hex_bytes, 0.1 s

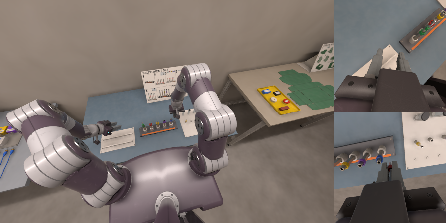R 62 727 432, 1 100 0, 97 -1 23, 11. L -349 711 340, 41 74 54, 80 -1 -60, 34. Base. Camera 890, 0 84 54, 100 0 0

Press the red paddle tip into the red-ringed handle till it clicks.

7FE6D47D7800800800FFF7FD7FD7FE800800800A2D800800800
